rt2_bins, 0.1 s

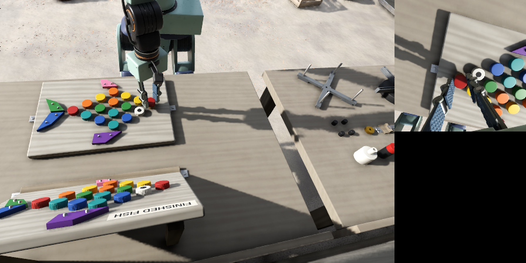R 363 -36 60, -1 0 -100, 55 -84 -1, 30. Base. Camera 868 -23 639, -53 18 -83, 14 98 13

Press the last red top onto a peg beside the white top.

0 128 128 123 128 128 128 255 128 128 128
